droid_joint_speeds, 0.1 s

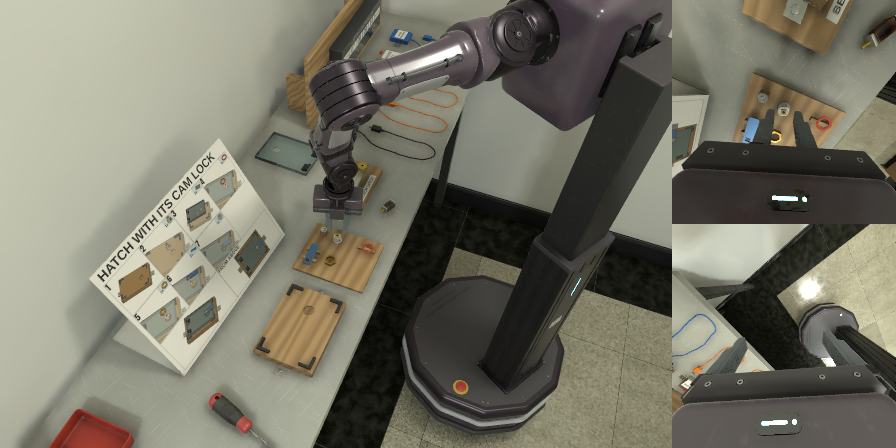R joints 101 80 -124 109 -67 -6 -153, 375 -399 1037, 0 0 -100, -100 0 0, 110. L joints -49 97 -8 111 -32 -13 65, 248 432 921, 0 0 -100, -66 -75 0, 27. Torso joints 933. Base. Camera -464 972 2025, 51 -38 -78, -60 -80 1

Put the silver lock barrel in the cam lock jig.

[-0.01, -0.01, -0.01, -0.02, 0.02, 0.00, 0.00, 0.00, 0.26, -0.36, -0.02, -0.08, -0.30, -0.11, 1.20, 0.75, 0.004, 0.000, 0.000, 0.00]
